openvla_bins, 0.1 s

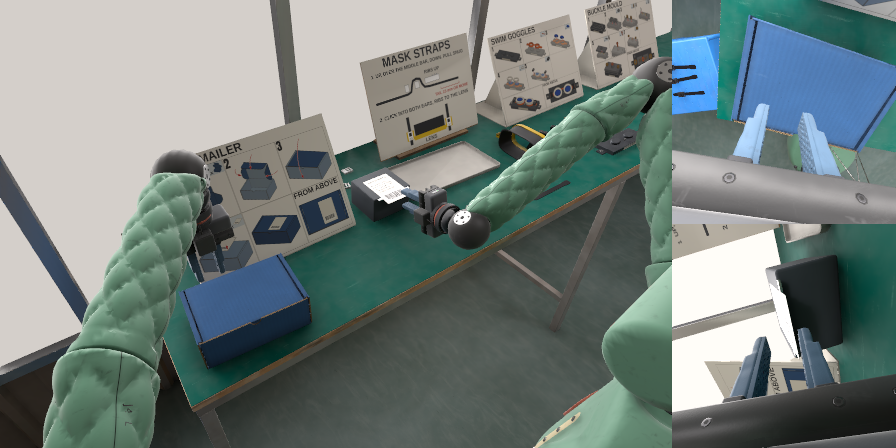R 180 -63 1137, -51 -35 78, 16 86 49, 29. L -236 86 849, 4 77 64, 85 -36 38, 30. Base. Camera 782, -4 -76 -64

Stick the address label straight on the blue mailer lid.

125 127 134 130 127 129 67 128 128 128 128 128 128 71 128 128 128
